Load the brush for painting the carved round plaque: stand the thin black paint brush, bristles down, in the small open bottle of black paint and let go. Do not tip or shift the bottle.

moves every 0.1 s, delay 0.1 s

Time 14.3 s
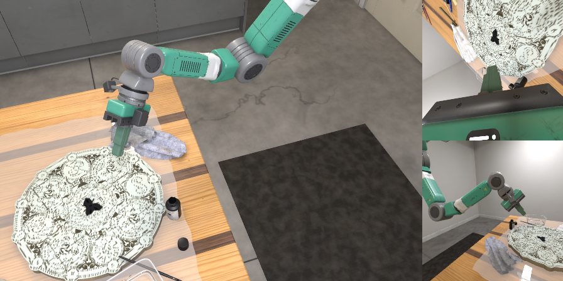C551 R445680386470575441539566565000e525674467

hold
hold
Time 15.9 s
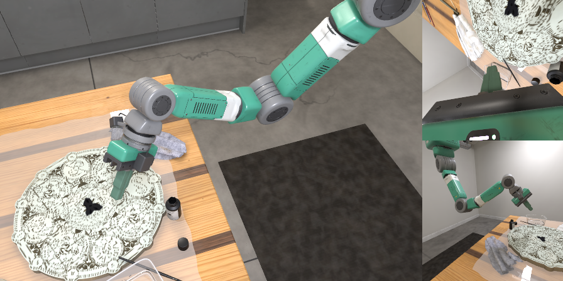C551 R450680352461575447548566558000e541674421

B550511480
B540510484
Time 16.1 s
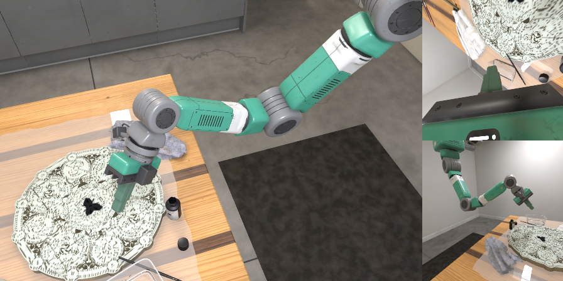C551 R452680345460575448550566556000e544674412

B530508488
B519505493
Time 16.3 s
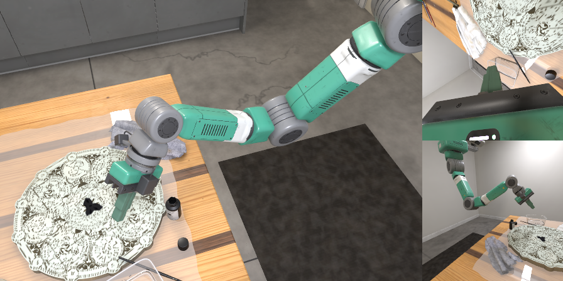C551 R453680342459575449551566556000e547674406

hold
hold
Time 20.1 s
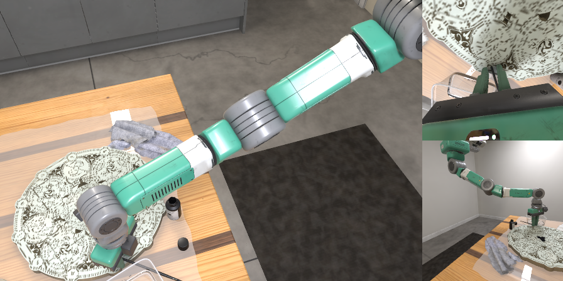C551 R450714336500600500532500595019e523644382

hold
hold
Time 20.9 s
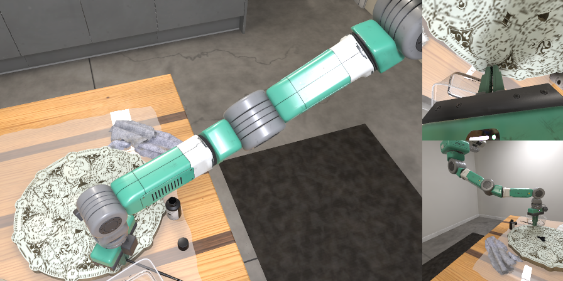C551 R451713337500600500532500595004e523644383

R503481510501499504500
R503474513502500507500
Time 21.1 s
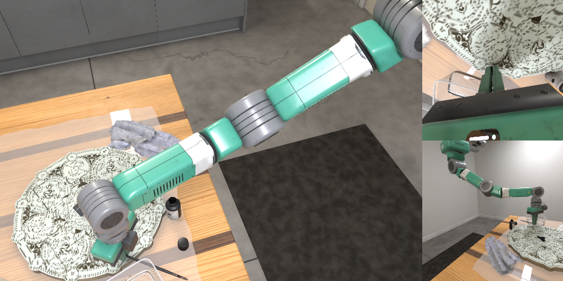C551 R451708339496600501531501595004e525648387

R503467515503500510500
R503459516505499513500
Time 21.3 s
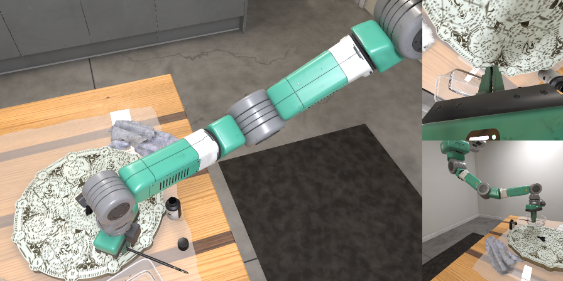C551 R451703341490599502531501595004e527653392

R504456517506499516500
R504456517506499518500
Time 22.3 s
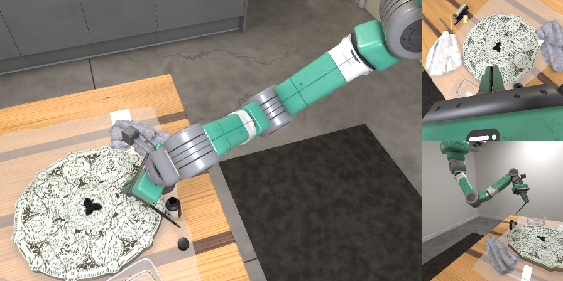C551 R458666357434573518528502596004e538666410

R512480514506499518500
R513483515506500519500
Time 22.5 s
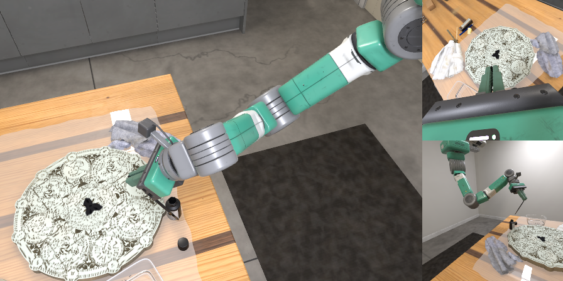C551 R461662360426564520527501596004e542669413

R515486515506500519500
R516490515506499519500
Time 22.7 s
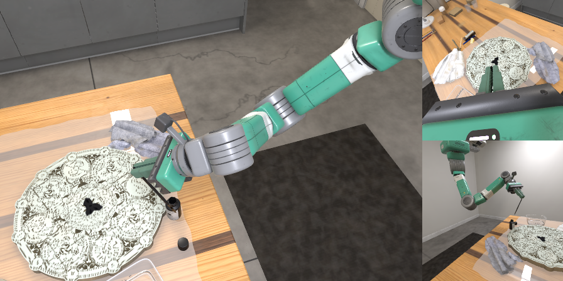C551 R465659364417550522526501597004e547673415

R516493514506499518500
R515496512505499516500e537518510
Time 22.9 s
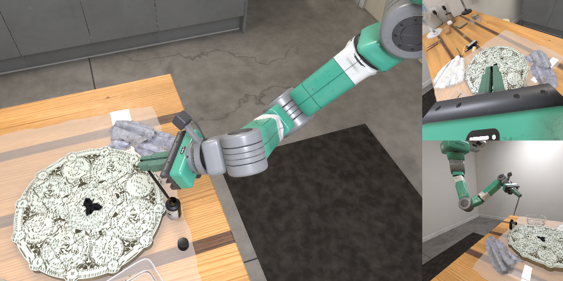C551 R467658366412542523525500597004e555678418

R513498509504500513500
R510500507503500510500
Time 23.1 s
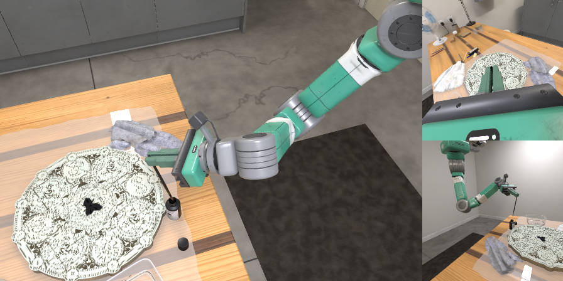C551 R470657368408533524525500597004e561680420

R507501504502500507500
R504501502
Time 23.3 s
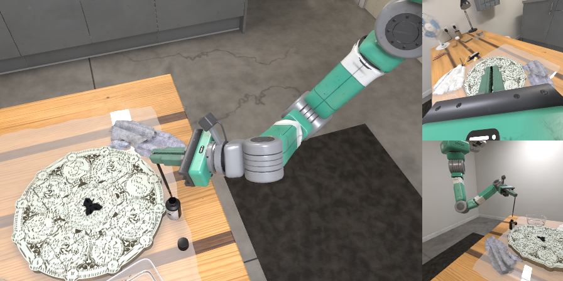C551 R472657369407527524525500597004e566682420

hold
hold
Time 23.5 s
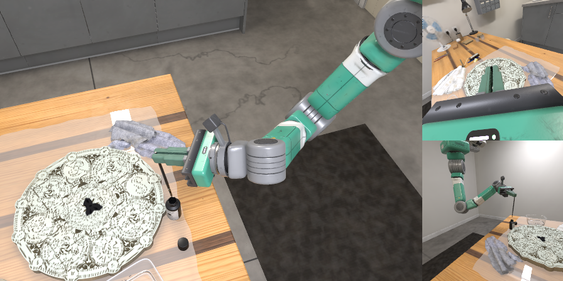C551 R472657369407526524525500597004e567683420

R499500500500500500500
hold
hold
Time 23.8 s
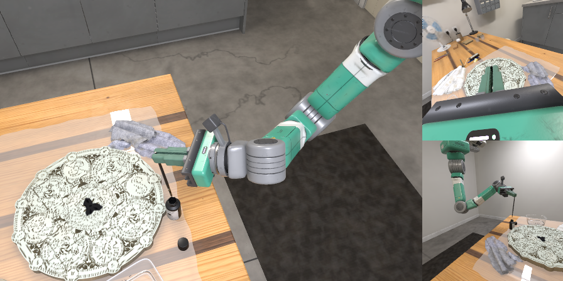C551 R472657369407526524525500597004e567683420

R500505501
R500511501
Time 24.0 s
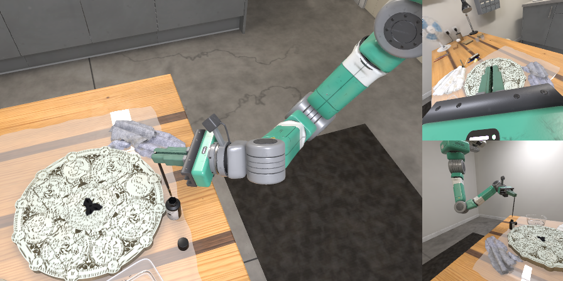C551 R472658370407526524525500597004e567683420

R501518500
R502523499
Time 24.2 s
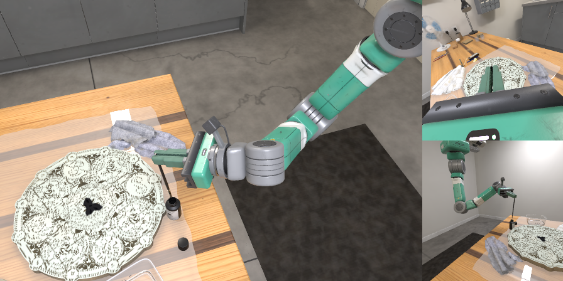C551 R472662369407526524525500597004e569683420

R503527499
R504529500
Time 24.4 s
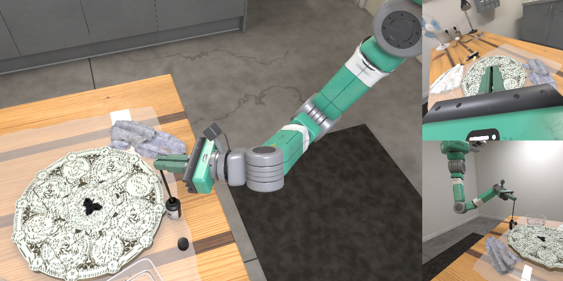C551 R472666369407526524525500597004e572684421

R504527499
R503524499
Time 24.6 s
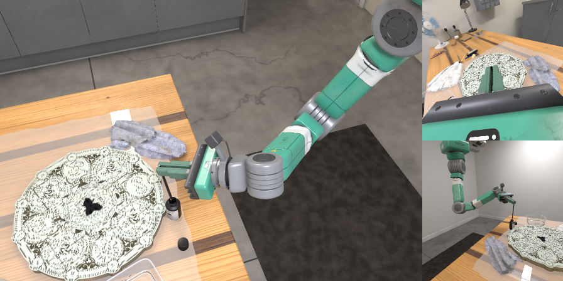C551 R473672369406526524525500597004e574684423

R502519499
R502514500
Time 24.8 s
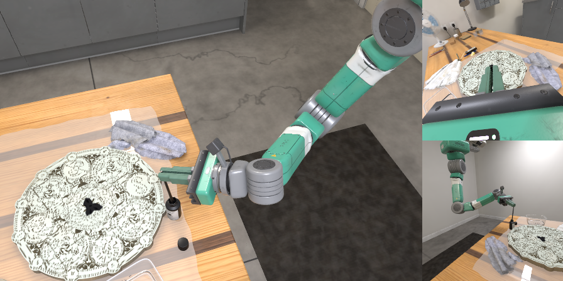C551 R473676369407526524525500597004e574684425

R501508500e494496509
R500504500e491495509
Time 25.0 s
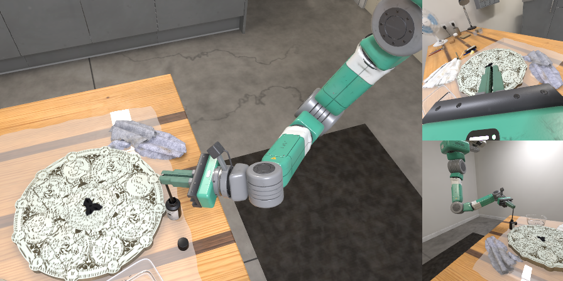C551 R474678369407526524525500597004e573683426

Re493496506
hold
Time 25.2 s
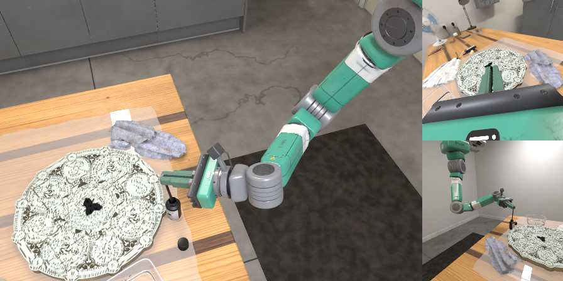C551 R474678369407526524525500597004e571682428

hold
hold
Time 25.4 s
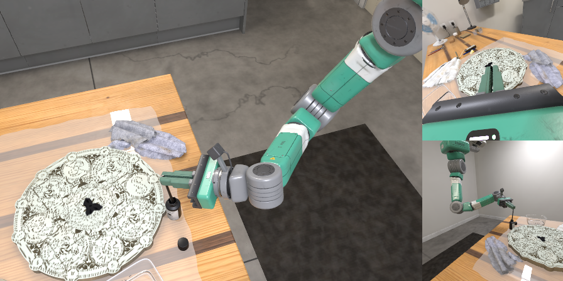C551 R474678369407526524525500597004e571682428

R500500500
hold
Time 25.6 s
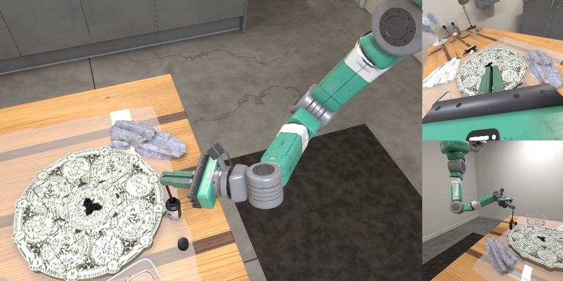C551 R474678369407526524525500597004e571682428

R500500500500500500518
hold
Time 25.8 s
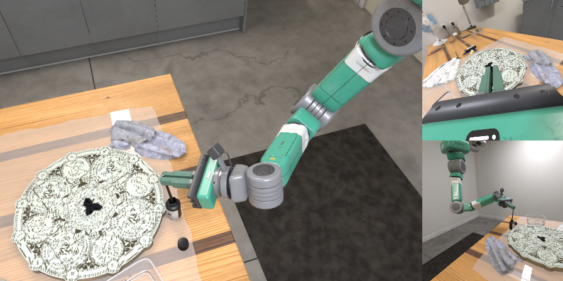C551 R474678369407526524525500597021e571682428

hold
hold
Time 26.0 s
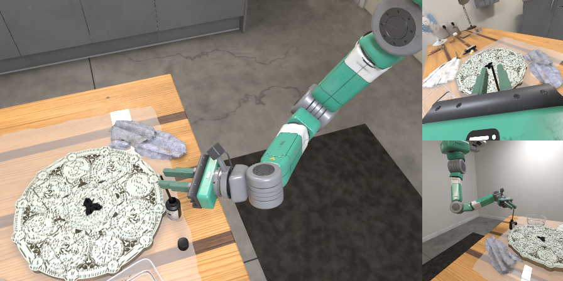C551 R474678369407526524525500597022e571682428

R505498499500500500523
R514495497
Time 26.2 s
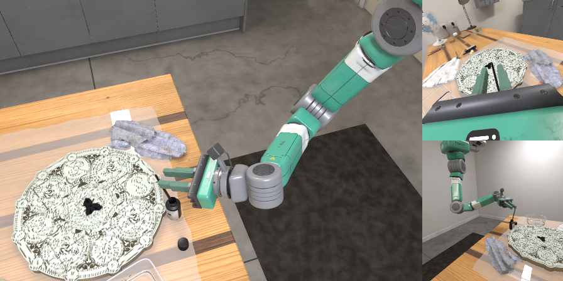C551 R474678369407526524525500597042e571682428

R526489493500500500518e497498506
R536480491e498499503
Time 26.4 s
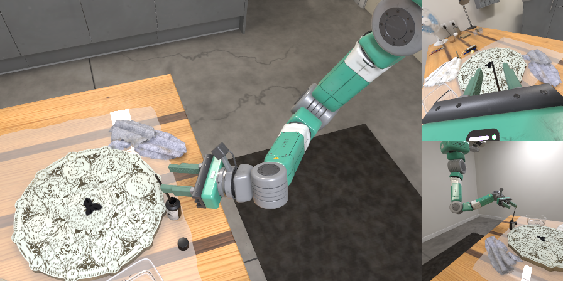C551 R479676368407526524525500597060e571682429

R536474490e501501497
R530474493e503503492
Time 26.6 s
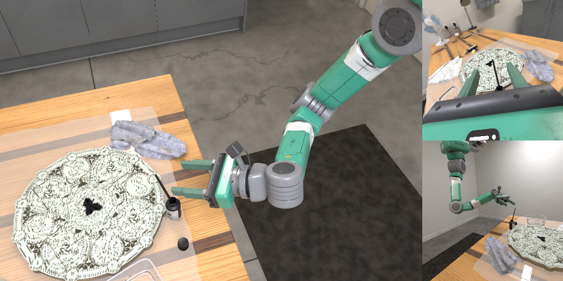C551 R487671366406526524525500597060e571682429

R518480495e502503492
R508489498e501502495
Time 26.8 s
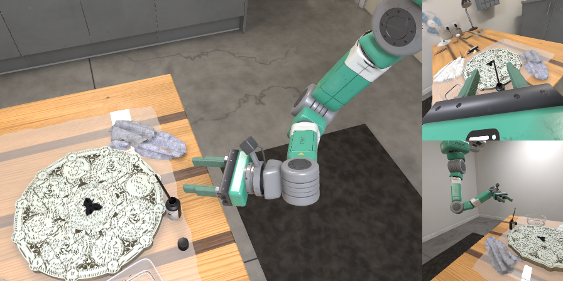C551 R491666365407526524525500597060e571683427

R502497499e501501498
hold
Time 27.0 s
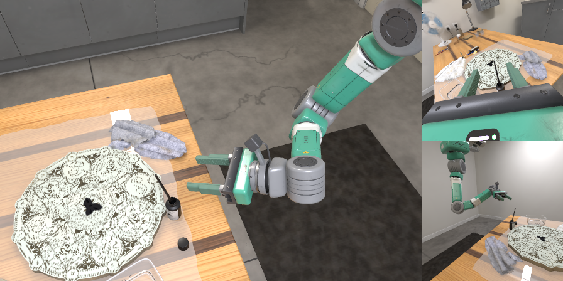C551 R491666365407526524525500597060e572683427

hold
hold
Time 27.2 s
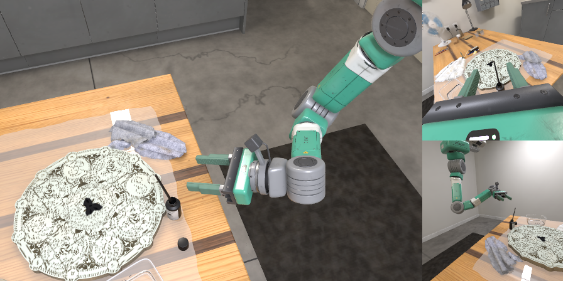C551 R491666365407526524525500597060e572683427

hold
hold
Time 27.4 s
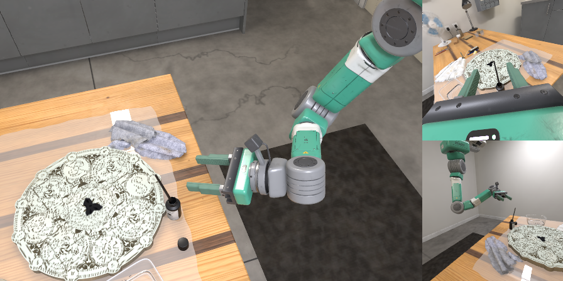C551 R491666365407526524525500597060e572683427

hold
hold
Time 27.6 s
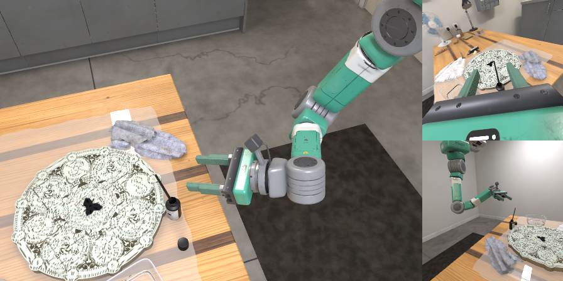C551 R491666365407526524525500597060e572683427

hold
hold
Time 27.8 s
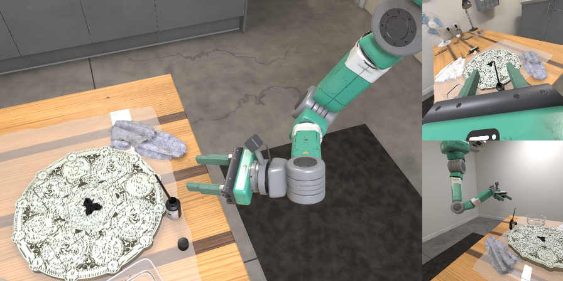C551 R491666365407526524525500597060e572683427

hold
hold
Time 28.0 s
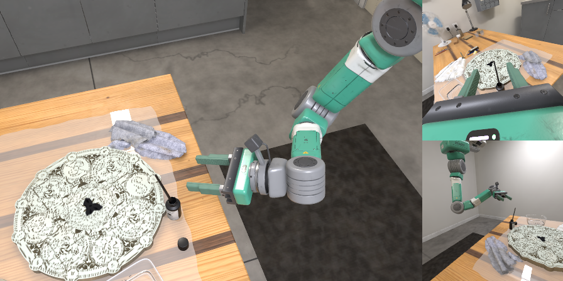C551 R491666365407526524525500597060e572683427

hold
hold
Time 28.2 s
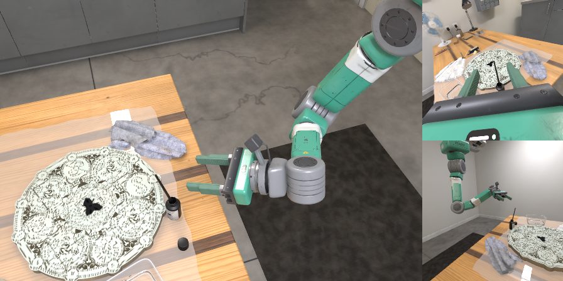C551 R491666365407526524525500597060e572683427

hold
hold
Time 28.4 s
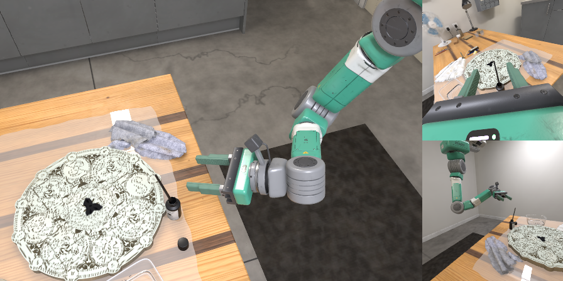C551 R491666365407526524525500597060e572683427

done
